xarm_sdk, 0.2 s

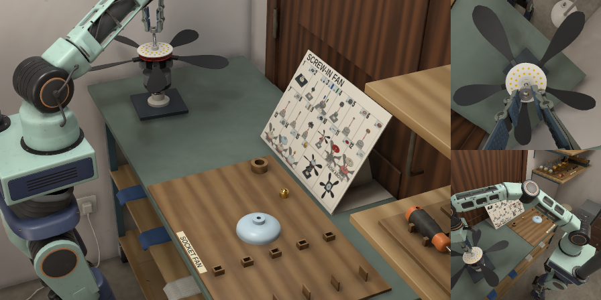R 488 412 290, 0 0 -100, -76 66 0, 26. Base. Camera -299 -1432 1122, 41 73 -54, 87 -49 -1
arm.set_servo_cartesian([487.6, 412.1, 290.0, 180.0, 0.2, -131.0])
arm.set_gripper_position(159)
base.move(0.0, 0.0, 0.0)

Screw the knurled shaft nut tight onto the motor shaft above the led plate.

arm.set_servo_cartesian([487.6, 412.1, 287.9, 180.0, 0.2, -131.0])
arm.set_gripper_position(0)
base.move(-0.1, 0.2, 0.0)
